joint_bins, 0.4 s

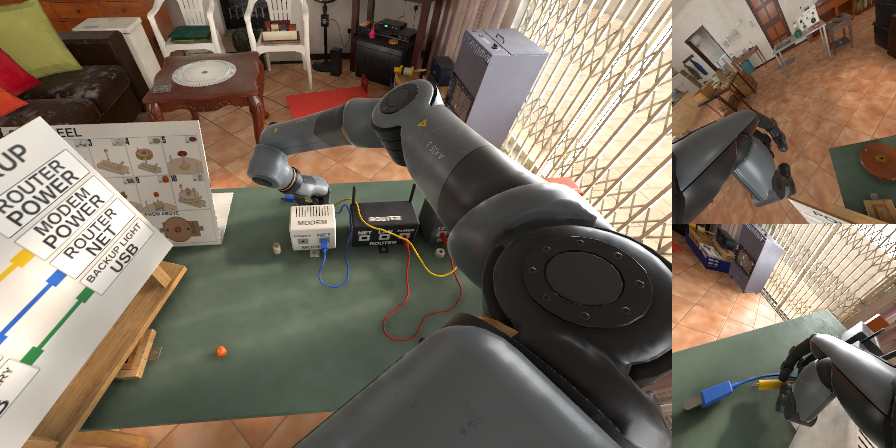R joints 77 45 -102 56 -105 85 -48, 610 -320 19, 0 -3 -100, -16 -99 3, 0, tips 16 37 108, 24 52 109, 6 44 71, -13 40 64. L joints 141 100 -108 98 -100 115 -90, 459 403 500, 9 -5 -99, -18 -98 3, 7, tips 17 -30 107, 25 -62 109, 6 -44 75, -13 -40 67. Torso joints 666. Base. Head -35 50. Camera 114 -44 616, 53 -37 -77, -57 -82 0

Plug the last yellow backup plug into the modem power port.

142 143 130 147 131 141 126 0 128 128 128 128 129 129 128 128 127 128 128 127 128 128 128 128 128 128 128 19 128 128 128 128 128 128 128 128 128 128 128 128 128 128 128 128 128 128
